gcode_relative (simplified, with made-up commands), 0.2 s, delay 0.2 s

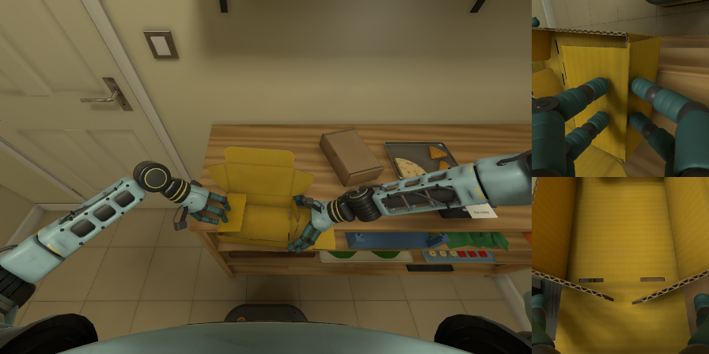R 384 -85 894, 7 70 -71, 99 -10 0, 112, tips 19 -82 121, 19 84 120, -19 78 123, -19 -78 124. L 394 134 934, -5 -58 -81, 8 81 -58, 19, tips 18 17 131, 19 -18 131, -19 -18 131, -19 17 131. Base. Head 0 54. Camera 126 0 1501, 58 0 -81, 0 -100 0

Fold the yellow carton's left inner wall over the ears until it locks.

T2 G91 G1 X-0.1 Y-1.0 Z-3.0 A8.2 B-0.5 C-0.4 S9.9
T2 M100 (thumb) 0.0 3.0 2.4
T2 M100 (index) 0.0 -5.8 1.5
T2 M100 (middle) 0.0 -6.1 2.5
T2 M100 (ring) 0.0 5.6 2.5
